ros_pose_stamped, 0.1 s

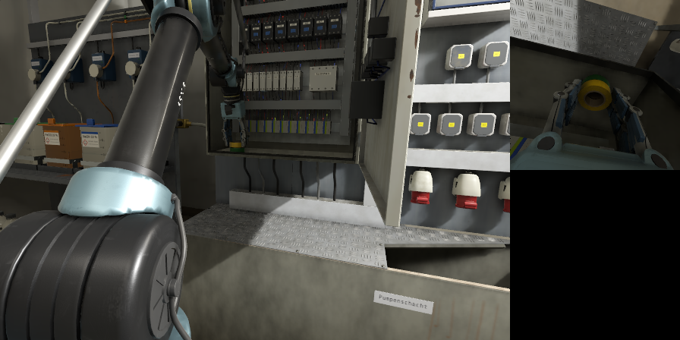R 704 824 874, 17 17 -97, -70 71 0, 59. Camera 291 -285 973, 40 90 -18, 91 -41 1
pose: {position: {x: 0.7036, y: 0.8236, z: 0.8744}, orientation: {x: -0.378, y: 0.918, z: 0.048, w: 0.113}}
gripper: {position: 0.0593}

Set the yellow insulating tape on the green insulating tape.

pose: {position: {x: 0.7037, y: 0.8238, z: 0.8708}, orientation: {x: -0.378, y: 0.918, z: 0.048, w: 0.112}}
gripper: {position: 0.0481}
